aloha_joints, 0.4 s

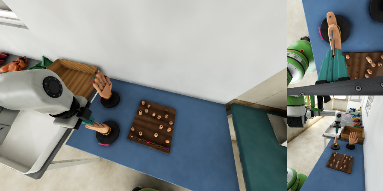R joints -107 82 89 88 -82 -91 108, 581 443 1054, 0 0 -100, 100 1 0, 4. Torso joints 534. Base. Head 10 59. Camera 509 207 1439, 51 9 -86, 17 -99 0
[-1.860, 1.427, 1.559, 1.532, -1.427, -1.580, 1.887, 0.05, 0.534, 0.000, 0.000, 0.000, 0.173, 1.029]

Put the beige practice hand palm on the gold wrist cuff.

[-1.860, 1.412, 1.566, 1.521, -1.418, -1.570, 1.895, 0.00, 0.534, 0.000, 0.000, 0.000, 0.171, 1.028]
